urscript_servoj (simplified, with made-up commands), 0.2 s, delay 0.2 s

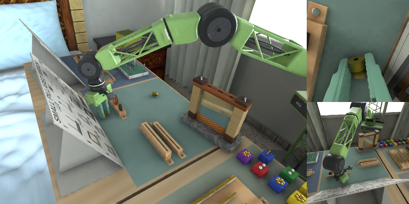R joints 1 67 50 4 71 26, 1115 -1 2, -12 7 -99, 47 88 1, 23. Torso joints 573. Base. Camera 957 686 585, -6 -80 -59, -100 4 4
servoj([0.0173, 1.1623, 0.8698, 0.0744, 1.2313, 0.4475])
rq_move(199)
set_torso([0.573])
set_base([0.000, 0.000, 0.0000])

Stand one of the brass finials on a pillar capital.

servoj([0.0172, 1.1520, 0.8708, 0.0742, 1.2398, 0.4482])
rq_move(255)
set_base([0.000, 0.000, -0.0001])
